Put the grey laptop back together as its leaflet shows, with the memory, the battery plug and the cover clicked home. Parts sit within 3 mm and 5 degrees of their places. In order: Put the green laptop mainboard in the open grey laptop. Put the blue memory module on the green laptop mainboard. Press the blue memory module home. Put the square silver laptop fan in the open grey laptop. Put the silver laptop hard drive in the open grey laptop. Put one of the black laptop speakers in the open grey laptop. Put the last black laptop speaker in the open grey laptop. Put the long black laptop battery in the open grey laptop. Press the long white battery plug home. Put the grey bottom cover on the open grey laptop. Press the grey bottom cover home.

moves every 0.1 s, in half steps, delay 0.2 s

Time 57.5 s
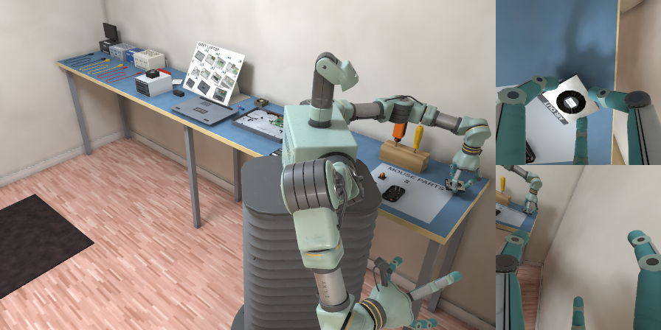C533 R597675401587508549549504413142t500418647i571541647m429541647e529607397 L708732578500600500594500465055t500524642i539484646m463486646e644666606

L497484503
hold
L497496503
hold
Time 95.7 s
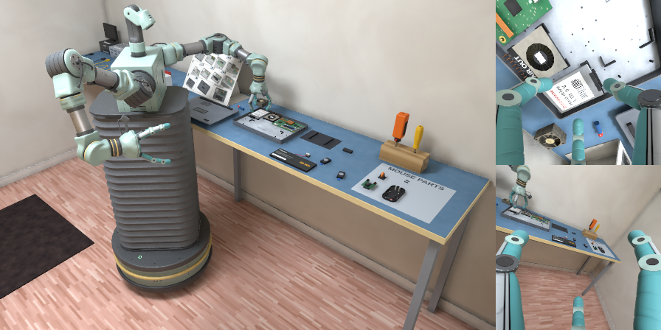C533 R428675567587508550549504413142t500418647i571541647m429541647e360607564 L516728752499600502431501427080t500547646i542476646m458476646e463656794

hold
hold
hold
B502497500
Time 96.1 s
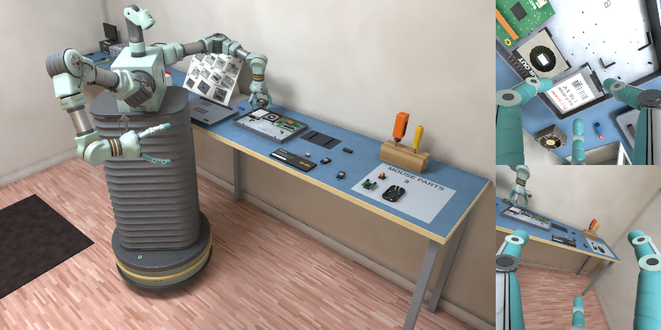C533 R428675567587508550549504413142t500418647i571541647m429541647e360607564 L517728752500600500431500427080t500547646i542476646m458476646e463656795

B507491500
B513483500
B518475500
B523468500
B528461501
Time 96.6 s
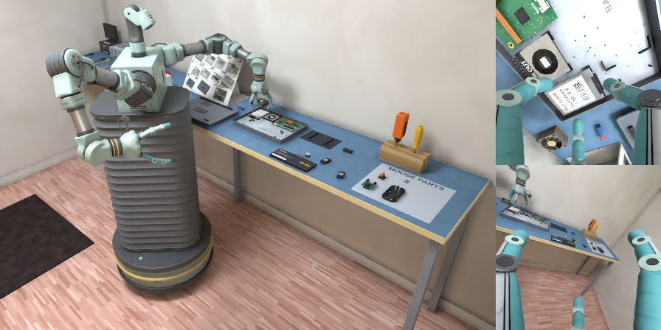C533 R430674565587508549549503413142t500418647i571541647m429541647e362607561 L518728750500600500432500427080t500547646i542476646m458476646e465656792

B532455501
B535450501
B539447500
B542443500
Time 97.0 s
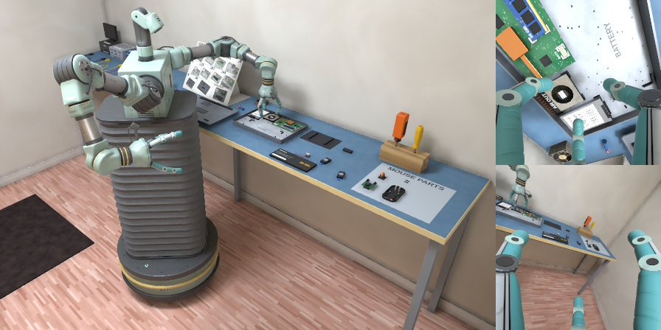C533 R442675551586508550550504413142t500418647i571541647m429541647e374607547 L530728735500600500432500427080t500547646i542476646m458476646e476656778

L500498500 B544440500
B544438501
B545438501
B545437501
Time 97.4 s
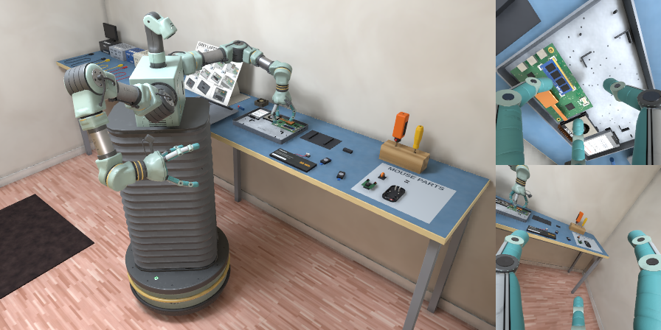C533 R458675529586508550550504413142t500418647i571541647m429541647e390607525 L547728714500600500432500427080t500547646i542476646m458476646e493656757

B545438500
B543440500
B541444500
B538447501
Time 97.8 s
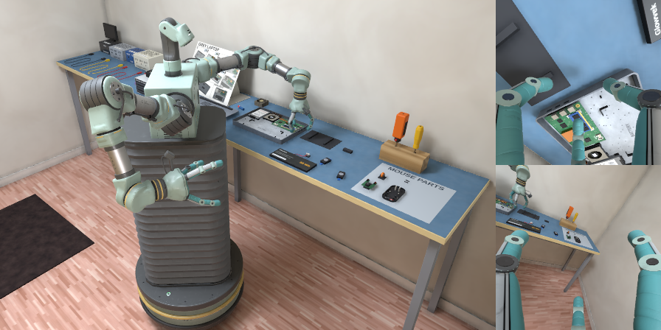C533 R477675504586508550550504413142t500418647i571541647m429541647e409607501 L565728690500600500432500427080t500547646i542476646m458476646e511656733

B535452501
B531457500
B527463500
B522469500
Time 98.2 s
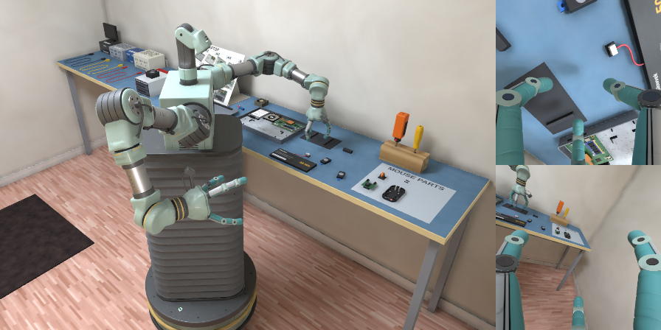C533 R494675484586508550550504413142t500418647i571541647m429541647e425607480 L582728669500600500432500427080t500547646i542476646m458476646e527656712

B517476501
B512484500
B507492500
hold
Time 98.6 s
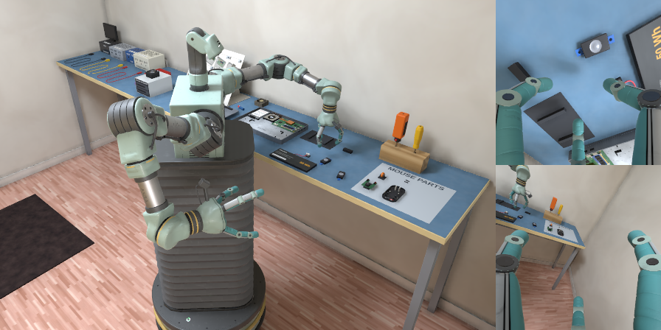C533 R504675471586508550550504413142t500418647i571541647m429541647e435607468 L591728656500600500432500427080t500547646i542476646m458476646e536656700

hold
hold
hold
hold
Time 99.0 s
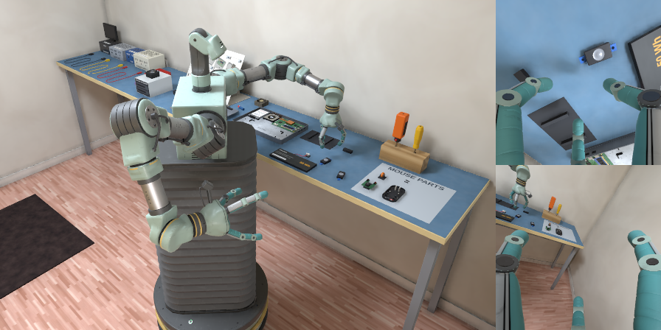C533 R505675470586508550550504413142t500418647i571541647m429541647e437607466 L593728655500600500432500427080t500547646i542476646m458476646e538656698

hold
hold
hold
L497498503500498500500i499501500
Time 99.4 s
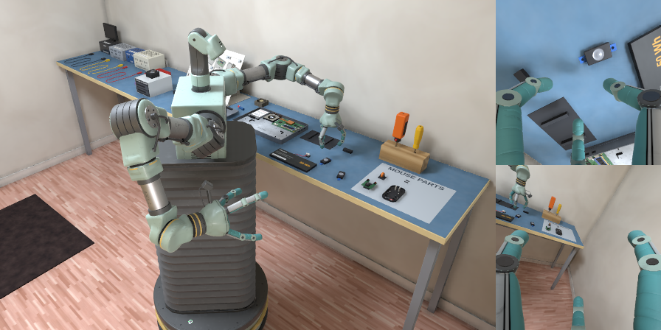C533 R506675469586508550550504413142t500418647i571541647m429541647e437607465 L593728654500600500432500427080t500547646i542476646m458476646e539656697

L497498500500488500500t500491500i492505500m508505500
L497498497500472500500t500489500i490506500m510506500
L496496496500448500500t500499500i498501500m502501500
R499498501 L495496494500426500500t500494499i491505498m509505498
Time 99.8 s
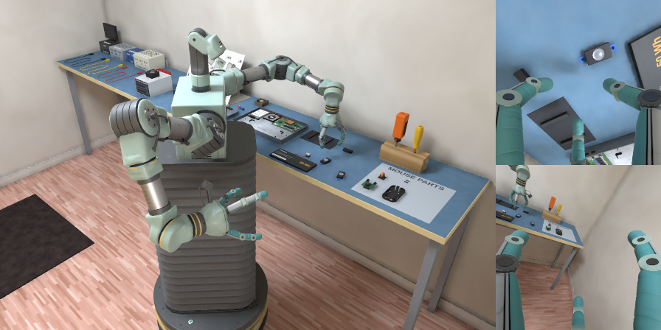C533 R505675469586508550550504413142t500418647i571541647m429541647e437607466 L593728655500600500433500426077t500545646i540477646m460476646e539656697

L493496493500410500500t500500501i499500500m501501500
L493498493500400500500t500492499i491505498m509505498
L495498491500398500500t500499501i499500501m501501501
L495498491499396499500t500496499i495503499m505503499
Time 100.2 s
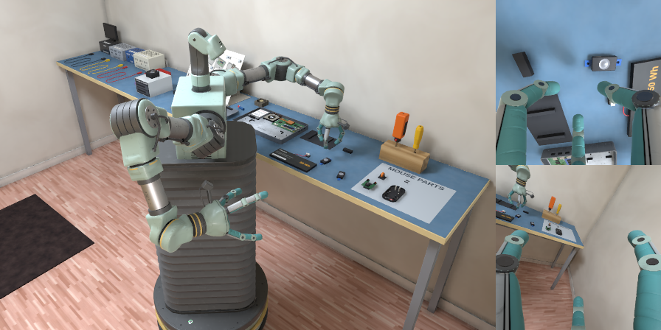C533 R506675469586508550550504413142t500418647i571541647m429541647e437607465 L592728653499600500466500406058t500538646i532482646m468481646e539657697

L493498490501396499500t500501501i502499501m498499501
L493496493501396499500i502499501
L493498493500396500500
L493498493500396500500
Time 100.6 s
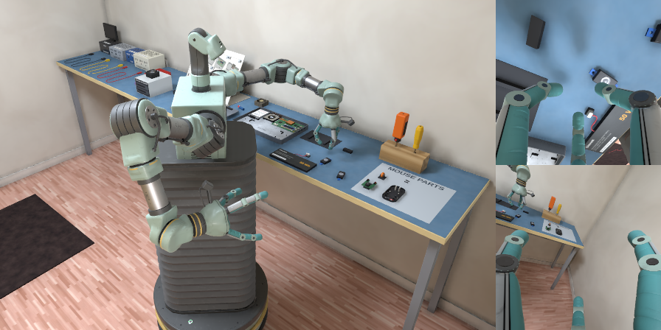C533 R506675469586508550550504413142t500418647i571541647m429541647e437607465 L592728652500600500528500404051t500535646i529483645m472483646e539660697

L495498491500396500500
L493498490500396500500
L495498491500396500500e502532493
L495498491500396500500e500530494
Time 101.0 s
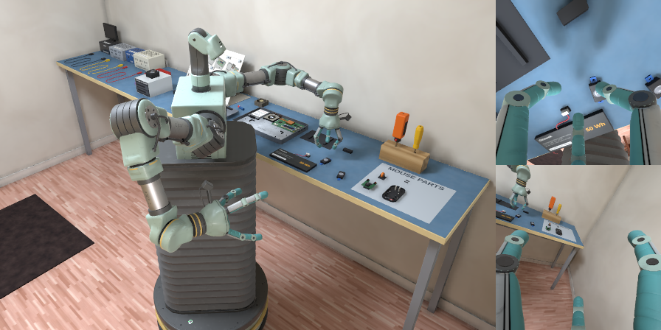C533 R506675469586508550550504413142t500418647i571541647m429541647e437607465 L591728650500600500579500439056t500536647i531482647m469482646e539663697

L493498493500396500500
L493500493501396499500
L493498493500396500500
L495500491500396500500
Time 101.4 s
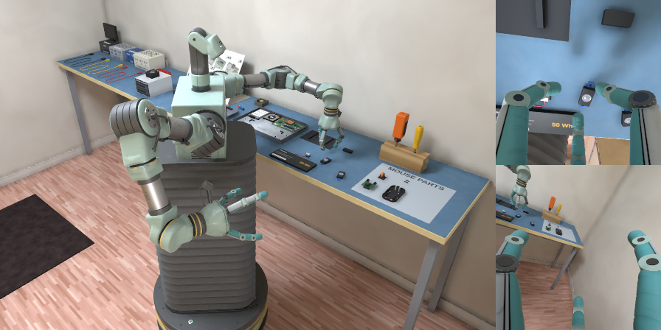C533 R506675469586508550550504413142t500418647i571541647m429541647e437607465 L590728648500600500600500497056t500536647i531482647m469482646e539668696

L495498491500396500500
L493500493500396500500
L493498493500396500500
L492500491500398500500
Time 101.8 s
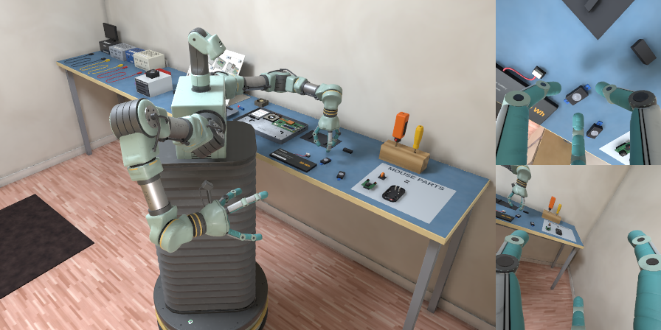C533 R506675469586508550550504413142t500418647i571541647m429541647e437607465 L590728646500600500583500556056t500536647i531482647m469482646e539672695

L493500490500398500500
L495500491500396500500
L495500491500396500500e502512493
L493502493500396500500e503506494
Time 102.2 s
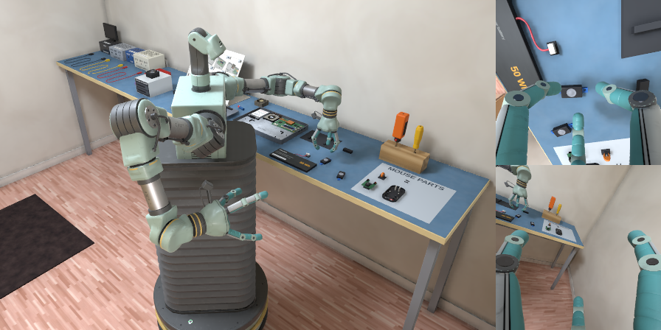C533 R506675469586508550550504413142t500418647i571541647m429541647e437607465 L589728645500600500534500594056t500536647i531482647m469482646e539676694

L493502493500400500500e503498497
L495502494500406500500e503504494
L496500496500426500500
L496500496500446500500
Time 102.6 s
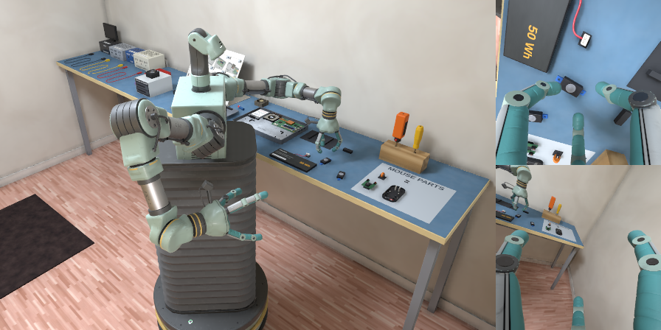C533 R506675469586508550550504413142t500418647i571541647m429541647e437607466 L588729643500600500473500596056t500536647i531482647m469482646e539678693

L497500497500470500500
hold
L499498501
hold
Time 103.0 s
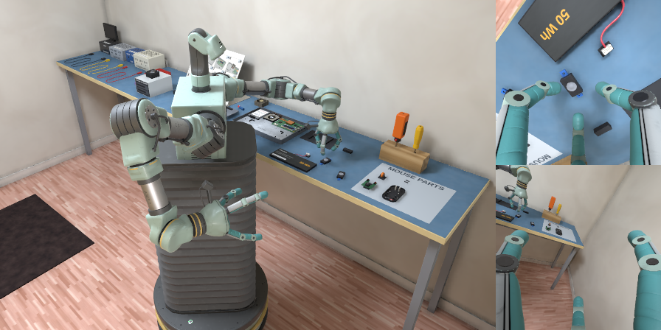C533 R506675469586508550550504413142t500418647i571541647m429541647e437607466 L588729642500600500439500579056t500536647i531482647m469482646e539679692

hold
L497520497
L498542491
L498558491
L499554496
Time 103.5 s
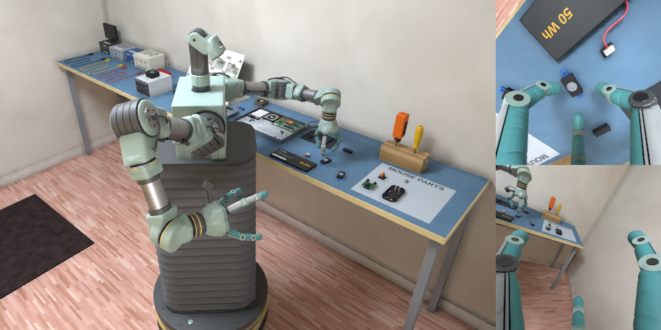C533 R505675469586508550550504413142t500418647i571541647m429541647e437607466 L588731642500600500438500579056t500536647i531482647m469482646e539679692

L500542500
L499528501
L499514501
hold
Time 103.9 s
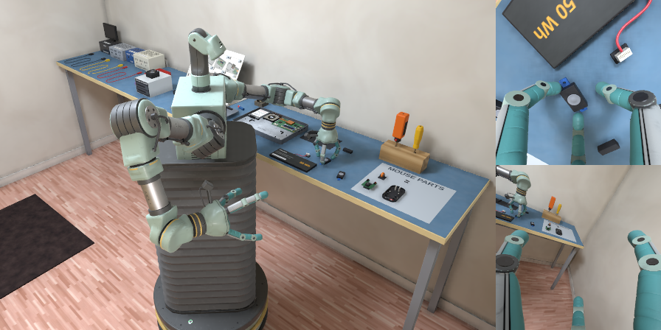C533 R506675469586508550550504413142t500418647i571541647m429541647e437607466 L588740640500600500438500579056t500536647i531482647m469482646e538686690

hold
Lt500495500i497502500m503502500
Lt500487500i490506500m510506500
hold
Lt500487500i499501500m501500500
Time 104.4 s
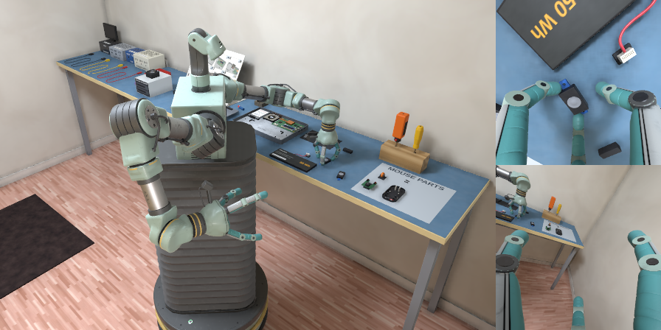C533 R505675469586508550550504413142t500418647i571541647m429541647e437607466 L588741640500600500438500579055t500535647i531482647m469482646e538687690

Lt500487499i500499499m498498499
Lt500498498i492504497m508503497
L497500503t500498497i486507496m514507496
Lt500497496i482510494m518509494
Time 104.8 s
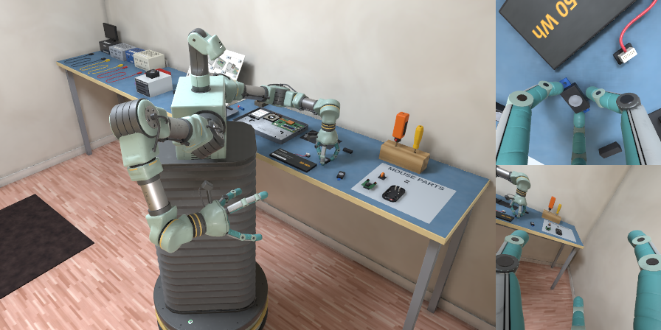C533 R505675469586508550550504413142t500418647i571541647m429541647e437607466 L588741640500600500438500579040t500519647i529484647m472485647e538687690

hold
Li483507494
hold
L497494503
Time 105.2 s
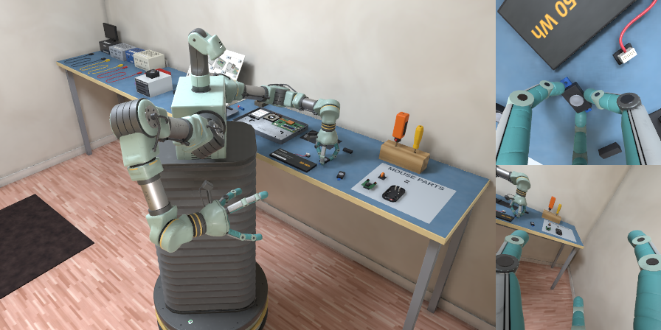C533 R506675469586508550550504413142t500418647i571541647m429541647e437607466 L588741640500600500438500579036t500517644i528486646m473489646e538687690

L497488503
L499472501
L499456501m516504494
L499440501
L499436501
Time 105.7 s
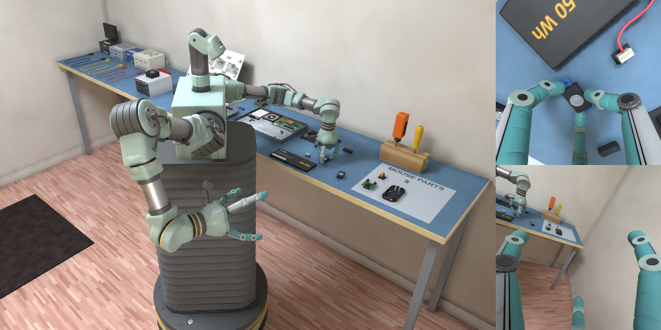C533 R506675469586508550550504413142t500418647i571541647m429541647e437607466 L588740640500600500438500579036t500517644i528487646m474489646e538686690

L499444501i482506494
L499458501
L497476503
Li482505494
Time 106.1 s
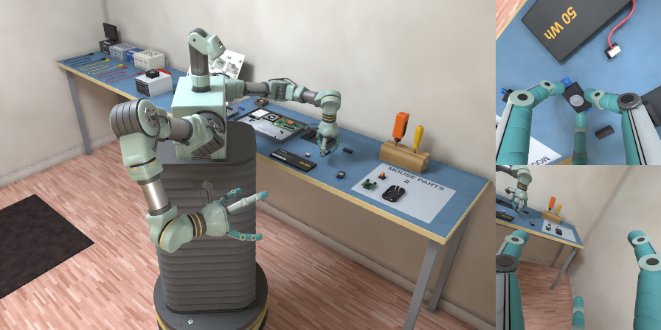C533 R505675469586508550550504413142t500418647i571541647m429541647e437607466 L588730640500600500438500579036t500517644i528487646m474489646e540680691

hold
L499496501
hold
L497496503500500497500m517504494
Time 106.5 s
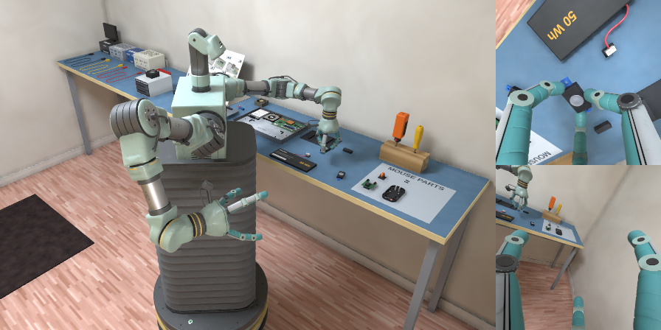C533 R506675469586508550550504413142t500418647i571541647m429541647e437607466 L588727640500600500438500579036t500517644i528486646m474489646e540678691

L488494514500500492500
L473488530499498484500
L451482556500498470500t500497499
L431478579500496462500
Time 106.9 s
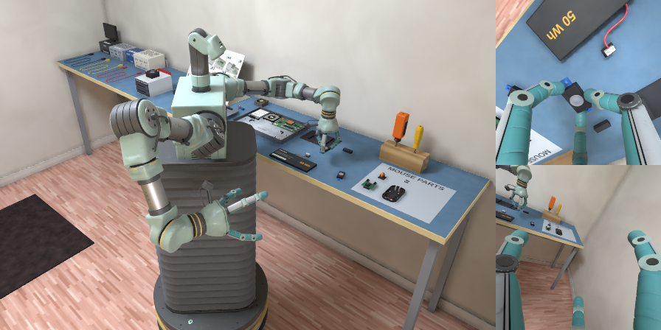C533 R506675469586508550550504413142t500418647i571541647m429541647e437607466 L587727641502600500438501579036t500517644i528486646m474489646e540678692

L412482599505494458500
L404486609505494463500
L401494614505494476500
L404500614503494492500
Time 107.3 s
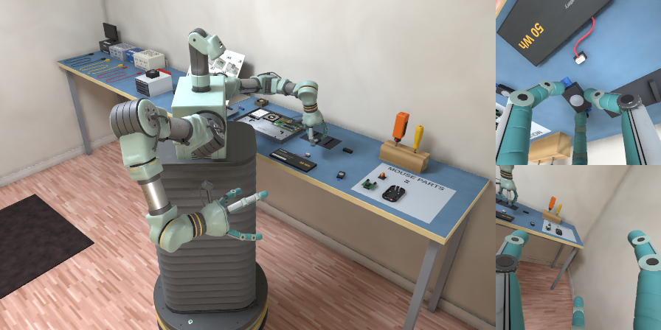C533 R505675469586508550550504413142t500418647i571541647m429541647e437607466 L576724655524597502438514577036t500518644i528486646m474489646e525680708

L407506615501494510500
L408514613496494525500
L414520608490496534500
L423526597486496538500
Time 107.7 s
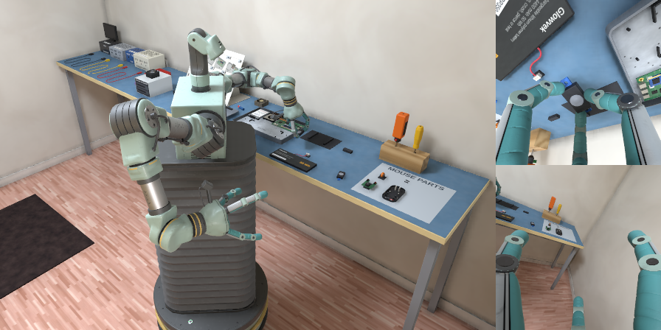C533 R505675469586508550550504413142t500418647i571541647m429541647e437607465 L560724675529596504436516575036t500518644i528486646m474489646e501677725

L441526575486498532500m517503494
L459522553489498524500
L479514527492498512500i482504494
L491506511497498506500
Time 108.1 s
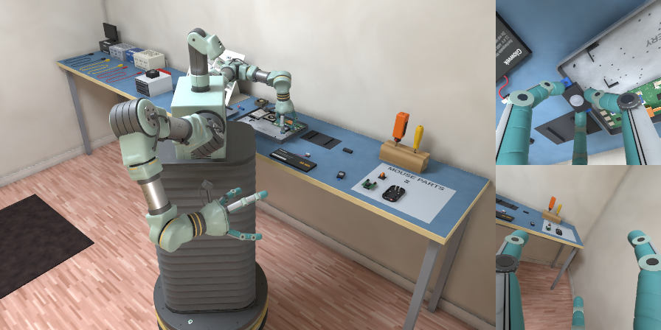C533 R505675470586508550550504413142t500418647i571541647m429541647e437607465 L547729691508600497432508573036t500518644i528486646m474489646e485671732

L496500501
hold
hold
hold
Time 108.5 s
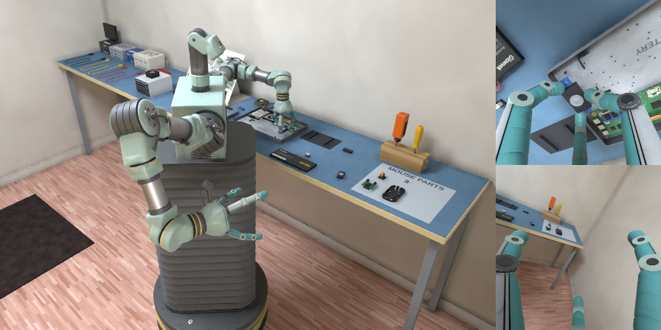C533 R506675469586508550550504413142t500418647i571541647m429541647e438607465 L545730693504600495431507572036t500518644i528486646m474489646e482670733

hold
L500498497
hold
hold
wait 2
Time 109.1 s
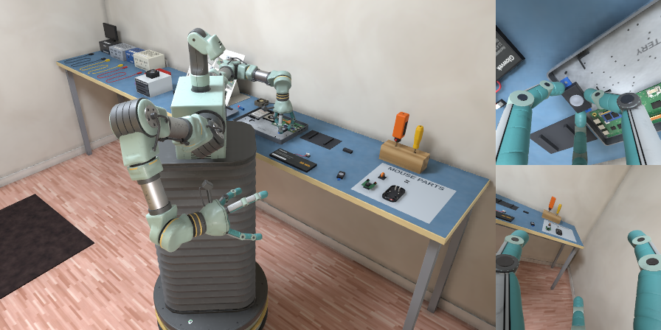C533 R506675469586508550550504413142t500418647i571541647m429541647e437607465 L545730693504600495431507572036t500518644i528486646m474489646e483670733

L497506497i481505494
L497516494
L498528491501500501500
L498532491
L497528494
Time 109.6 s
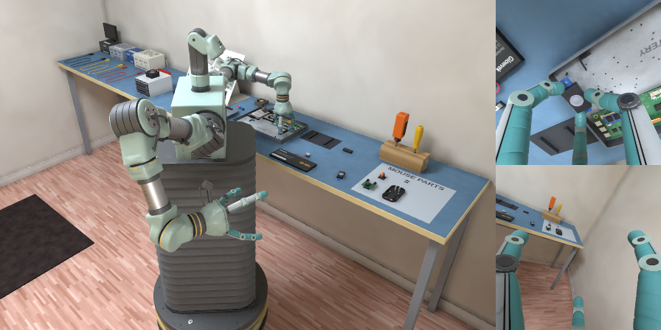C533 R505675469586508550550504413142t500418647i571541647m429541647e437607465 L545732692504600495431506572036t500518644i528486646m474489646e483670732

L497522497
L497512500
L499508501t500498499i486504496m513504496
Lt500499500i495501499m505501499
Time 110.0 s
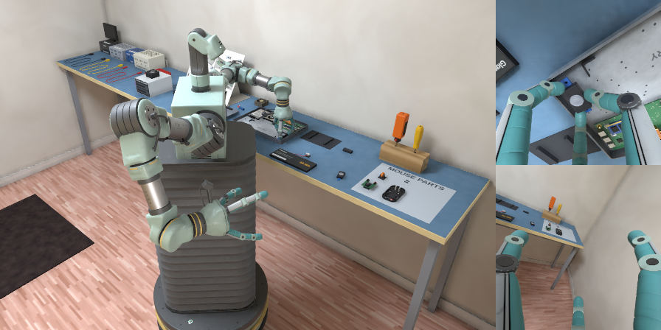C533 R506675469586508550550504413142t500418647i571541647m429541647e437607465 L545737691504600496431506572036t500518644i528486647m474489646e484673732

Lt500501500i501500500m499500500
Lt500502500i502499500m498499500
Lt500503500i503498500m498498500
Lt500504500i503498500m497497500
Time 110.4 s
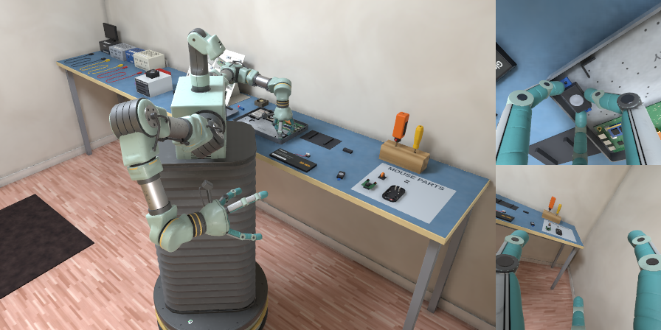C533 R505675469586508550550504413142t500418647i571541647m429541647e437607465 L545738692504600496431506572039t500519645i530486647m472489646e484673732

Lt500511501i503496500m496495500
Lt500511502i500498500m499496500
Lt500509501m501496500
L499498499t500505501i499499500
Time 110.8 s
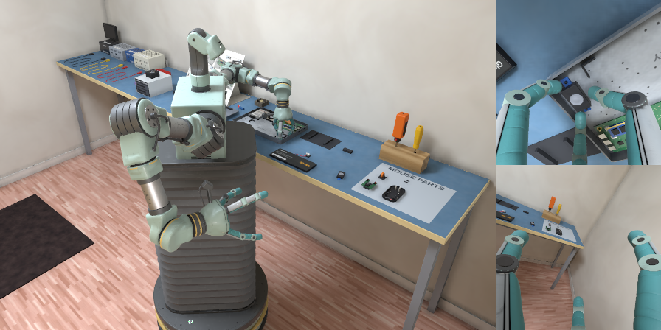C533 R505675469586508550550504413142t500418647i571541647m429541647e437607465 L545738692504600496431506572049t500527645i532483647m469486646e484673732

Li498500500m501496501
L499492499m501495501
L499482499i498501500
L499464499503502503500m501494500
L500450497504502504500m501495500
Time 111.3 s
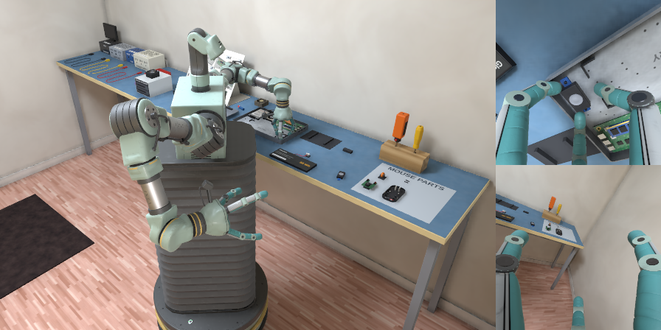C533 R506675470586508550550504413142t500418647i571541647m429541647e438607465 L545738692504600496431506572053t500533646i531482647m470485647e484673732

L500448497507502505500m500497500
L499456499507500505500m500502500
L497472500
Lm500503500
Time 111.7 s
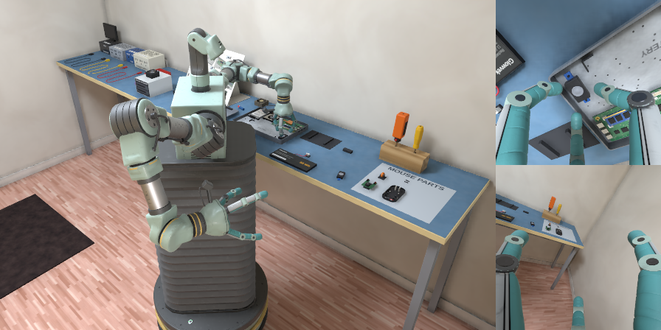C533 R506675469586508550550504413142t500418647i571541647m429541647e437607465 L545731691502600498431503572053t500533646i529483647m471480647e485672732

hold
Lm500501500
hold
L500498497500502500500t500503500i502499500m498499500
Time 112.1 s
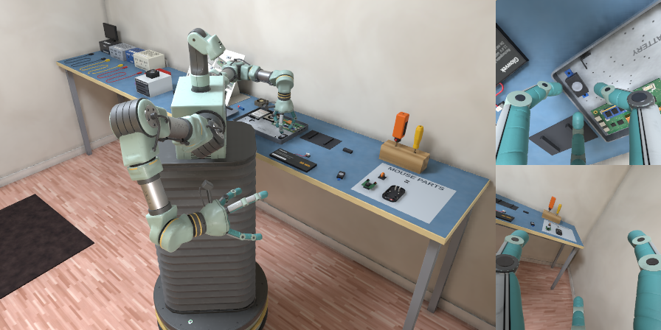C533 R505675469586508550550504413142t500418647i571541647m429541647e437607465 L545728692500600500431500572052t500533646i529483647m471483647e487671731

L508494488503512497500
L517488474506526492500t500502500
L532484449512548481500
L544480430518566473500
L555482412524582464500e569514472
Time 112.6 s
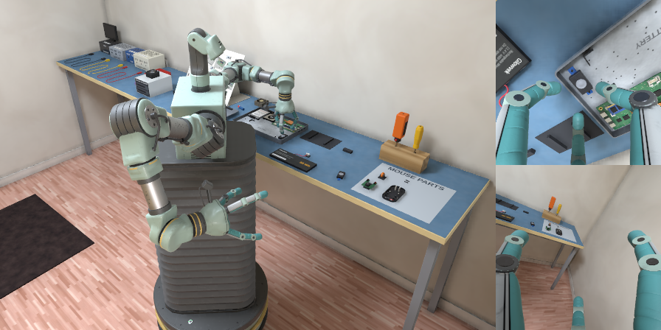C533 R505675469586508550550504413142t500418647i571541647m429541647e437607465 L547727689503600502438500578056t500536647i531482647m469482647e489672731

L558484406529588463500e574510471
L560488405530590462500
L560490405533592465500
L564492404533592470500
